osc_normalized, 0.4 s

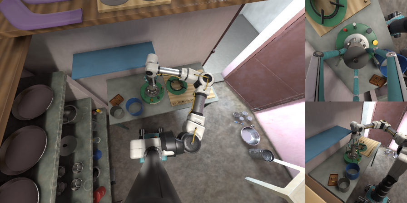R 564 -49 233, 0 -1 -100, -61 79 -1, 66, tips 0 -39 198, 35 20 199, -33 19 199. Base. Camera 55 -11 1076, 36 -3 -93, -9 -100 0

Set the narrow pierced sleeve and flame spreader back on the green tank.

[-0.002, 0.006, -0.199, 0.000, 0.000, 0.000, 0.42, 0.000, 0.000, 0.000, 0.000, 0.000, 0.000, 0.000, 0.000, 0.000, 0.000, 0.000, 0.000]
